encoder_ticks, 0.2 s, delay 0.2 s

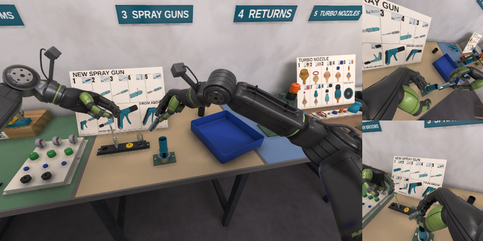R joints 80 40 -62 107 65 -63 76, 540 -38 994, 4 62 -78, 100 3 7, 10, tips 16 34 124, 24 58 126, 6 60 126, -10 43 56, -22 42 51. L joints 79 35 -51 67 108 -82 44, 565 114 1007, -47 -75 -47, -87 29 41, 32, tips 15 -24 124, 24 -70 126, 7 -70 125, -10 -40 66, -21 -39 60. Torso joints 297. Base. Head -11 35. Camera 109 -17 1282, 80 -16 -58, -20 -98 0
2956,2503,1343,3262,2790,1334,2909,10,16,34,124,24,58,126,6,60,126,-10,43,56,-22,42,51,2944,2447,1465,2808,3276,1116,2549,32,15,-24,124,24,-70,126,7,-70,125,-10,-40,66,-21,-39,60,297,0,0,2048,1918,2452

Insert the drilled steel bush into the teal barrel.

3090,2400,1243,3198,2780,1121,2872,0,17,48,119,23,52,124,6,51,122,-10,43,56,-22,42,51,3009,2389,1460,2692,3238,1030,2252,32,15,-23,124,24,-70,126,7,-71,125,-10,-41,65,-21,-39,60,297,0,0,2048,1919,2452
